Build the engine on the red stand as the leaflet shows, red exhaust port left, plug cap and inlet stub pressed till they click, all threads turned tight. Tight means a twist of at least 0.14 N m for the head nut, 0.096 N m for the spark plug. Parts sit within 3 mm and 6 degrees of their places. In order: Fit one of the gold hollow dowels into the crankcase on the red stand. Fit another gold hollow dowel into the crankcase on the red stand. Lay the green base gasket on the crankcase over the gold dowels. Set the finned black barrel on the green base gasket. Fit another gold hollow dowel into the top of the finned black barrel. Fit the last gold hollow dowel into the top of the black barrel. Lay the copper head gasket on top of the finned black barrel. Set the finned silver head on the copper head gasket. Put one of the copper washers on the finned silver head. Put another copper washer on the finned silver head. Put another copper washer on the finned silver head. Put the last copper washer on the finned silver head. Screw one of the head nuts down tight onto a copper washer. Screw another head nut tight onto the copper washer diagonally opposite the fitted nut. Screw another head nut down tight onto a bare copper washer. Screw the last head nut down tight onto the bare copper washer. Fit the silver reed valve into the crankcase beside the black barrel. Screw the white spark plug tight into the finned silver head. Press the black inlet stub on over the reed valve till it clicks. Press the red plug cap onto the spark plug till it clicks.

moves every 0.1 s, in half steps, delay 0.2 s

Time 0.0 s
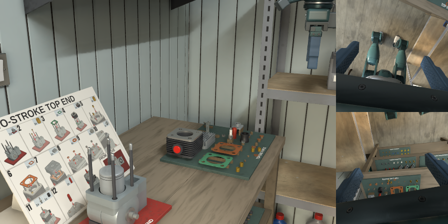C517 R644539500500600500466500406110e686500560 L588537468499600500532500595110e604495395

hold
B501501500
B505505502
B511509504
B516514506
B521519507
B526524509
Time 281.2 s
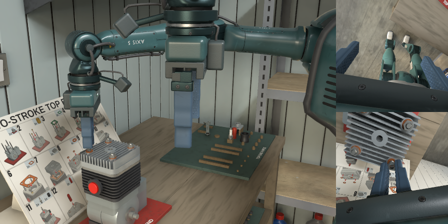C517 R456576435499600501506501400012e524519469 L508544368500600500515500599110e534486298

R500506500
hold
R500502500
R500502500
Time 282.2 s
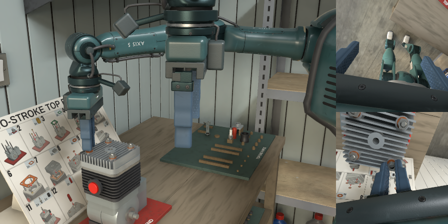C517 R456577435499600501483501401012e524520468 L508544368500600500515500599110e534485298

R501502501500616500500
R501502501500616500500
R501502501500616500500
R501502501500616500500
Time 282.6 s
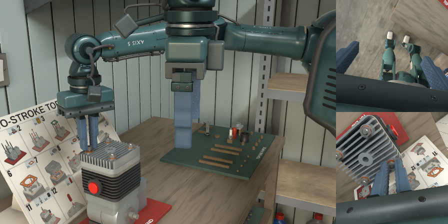C517 R456577435499600502415500447012e524518468 L508544368500600500515500599110e534486298

R501502501500616500500
R501502501499616501500
R501502501499616501500
R501502501499618499500
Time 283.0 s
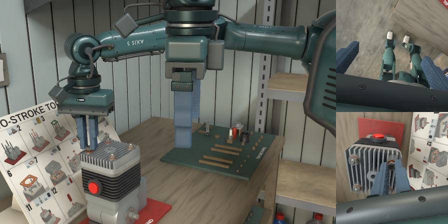C517 R456577435499600502404499528012e524518467 L508544368500600500515500599110e534486298

R503502500499618499500
R503502500499616499500
R503502500499616499500
R503502500500616497500
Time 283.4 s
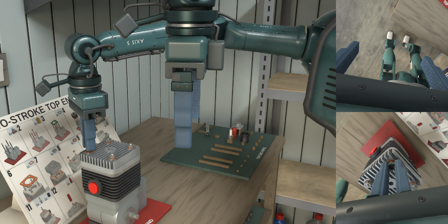C517 R456577435500600501449499586012e524517467 L508544368500600500515500599110e534486298

R503502500500616497500
R501502499501616499500
R500502500500616500500
R500502500499616499500
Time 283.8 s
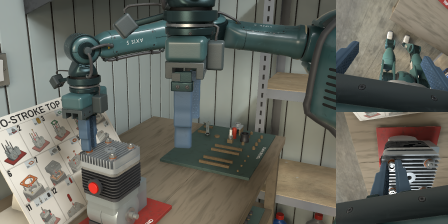C517 R456577435500600501541499591012e524517467 L508544368500600500515500599110e534486298

R501502501499616499500
R501502501499616499500
R501502501499616499500e499488499
R501502501501616499500
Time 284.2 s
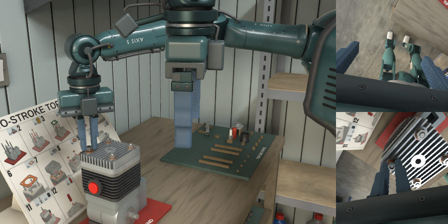C517 R456577434500600500596500530012e524516467 L508544368500600500515500599110e534486298

R501502501501616499500
R501502501499610499500
R501502501499578499500
R501502501501540499510
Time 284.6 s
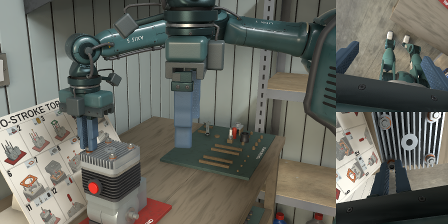C517 R456577434499600500586501448012e524513466 L508544368500600500515500599110e534485298

R503502500501514499509
hold
hold
hold
